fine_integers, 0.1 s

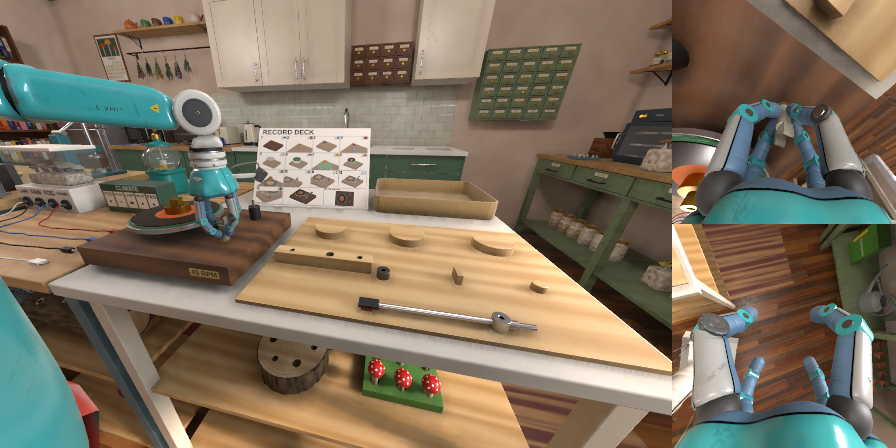R 440 -391 321, 47 -12 -87, -48 -87 -13, 76, tips 0 -45 123, 44 0 123, 0 44 123, -45 0 123. L 319 509 74, 0 -1 -100, 25 -97 1, 13, tips 0 12 123, 13 0 123, 0 -14 123, -13 0 123. Base. Head 40 23. Camera 147 60 266, 70 59 -39, 65 -76 0
43960,-39060,32122,-29269,8026,-7885,7559,0,-4477,12322,4445,0,12347,0,4423,12305,-4472,0,12331,31903,50883,7390,31025,3981,-71,1259,0,1226,12337,1306,0,12298,0,-1373,12317,-1343,0,12270,0,0,0,7012,4052

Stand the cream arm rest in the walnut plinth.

43999,-39044,32118,-29275,8025,-7876,7547,0,-4491,12322,4478,0,12348,0,4441,12308,-4518,0,12335,31901,50890,7261,31017,3980,-84,1756,0,1526,12337,1606,0,12298,0,-1673,12317,-1643,0,12270,-1,1,2,6999,4052
